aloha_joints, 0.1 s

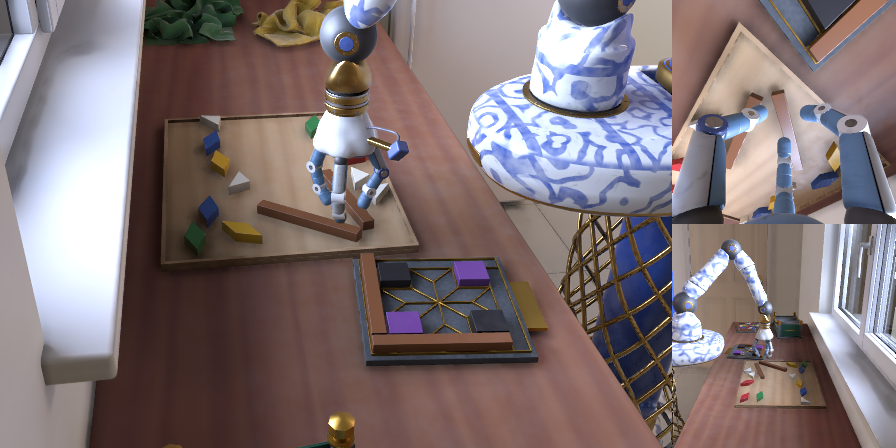R joints -28 37 -20 122 30 26 -25, 434 80 65, 0 2 -100, 98 18 0, 44, tips 0 -30 147, 26 15 147, -26 15 146. Torso joints 566. Base. Camera 640 1050 667, -17 -82 -54, -98 18 3
[-0.497, 0.644, -0.345, 2.130, 0.525, 0.452, -0.440, 0.31, 0.000, -0.030, 0.147, 0.026, 0.015, 0.147, -0.026, 0.015, 0.146, 0.566, 0.000, 0.000, 0.000]

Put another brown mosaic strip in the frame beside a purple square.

[-0.455, 0.695, -0.377, 2.064, 0.565, 0.476, -0.370, 0.31, 0.000, -0.030, 0.147, 0.026, 0.015, 0.146, -0.026, 0.015, 0.146, 0.566, 0.000, 0.000, 0.000]
